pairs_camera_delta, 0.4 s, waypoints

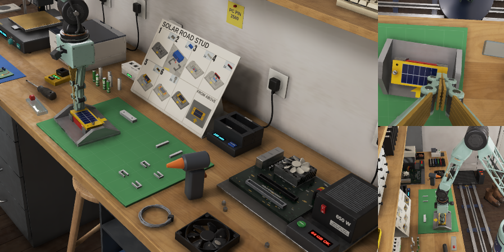R -376 -76 1818, -5 85 52, -58 -45 68, 0. Base. Camera 977, 5 -85 -52

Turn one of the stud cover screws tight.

position x=-12 y=-4 z=-12 rotation rx=+0.3 ry=+0.2 rz=+0.4 grip=+12 | base forward=+0 left=+0 turn_left=-0.1
